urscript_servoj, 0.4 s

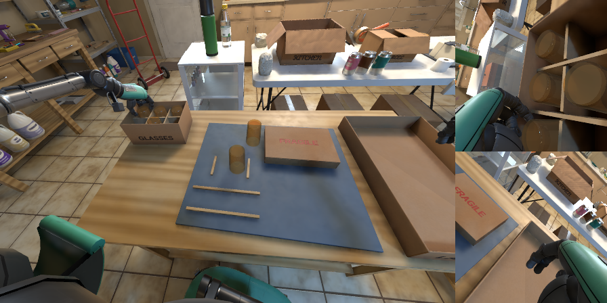R joints 107 85 -89 113 90 -61 8, 502 -326 205, 0 0 -100, 93 37 0, 60, tips 15 9 124, 23 84 125, 7 85 125, -10 40 66, -21 39 60. L joints 109 80 -112 75 102 -35 -46, 573 578 92, 18 36 -92, -89 46 1, 32, tips 15 -14 125, 15 -79 126, 6 -43 71, -10 -40 62, -22 -39 56. Torso joints 209. Base. Head 20 40. Camera 151 29 475, 60 26 -75, 34 -94 -6
servoj([1.8732, 1.4831, -1.5489, 1.9797, 1.5657, -1.0715, 0.1358]) # right
rq_move(96) # right
set_thumb([0.015, 0.009, 0.124]) # right
set_index([0.023, 0.084, 0.125]) # right
set_middle([0.007, 0.085, 0.125]) # right
set_ring([-0.010, 0.040, 0.066]) # right
set_little([-0.021, 0.039, 0.060]) # right
servoj([1.8953, 1.3982, -1.9604, 1.3030, 1.7769, -0.6138, -0.7986]) # left
rq_move(170) # left
set_thumb([0.015, -0.014, 0.125]) # left
set_index([0.015, -0.079, 0.126]) # left
set_middle([0.006, -0.043, 0.071]) # left
set_ring([-0.010, -0.040, 0.062]) # left
set_little([-0.022, -0.039, 0.056]) # left
set_torso([0.209])
set_base([0.000, 0.000, 0.0000])
set_head([0.3476, 0.6983])

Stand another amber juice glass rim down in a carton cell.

servoj([1.8731, 1.4839, -1.5489, 1.9799, 1.5662, -1.0713, 0.1352]) # right
rq_move(95) # right
set_middle([0.007, 0.084, 0.125]) # right
set_ring([-0.010, 0.040, 0.067]) # right
servoj([1.9526, 1.4210, -1.9141, 1.3423, 1.7234, -0.7210, -0.7488]) # left
rq_move(150) # left
set_thumb([0.015, -0.009, 0.125]) # left
set_index([0.015, -0.084, 0.126]) # left
set_middle([0.006, -0.043, 0.073]) # left
set_ring([-0.010, -0.040, 0.065]) # left
set_little([-0.021, -0.039, 0.058]) # left
set_base([0.000, 0.000, -0.0004])
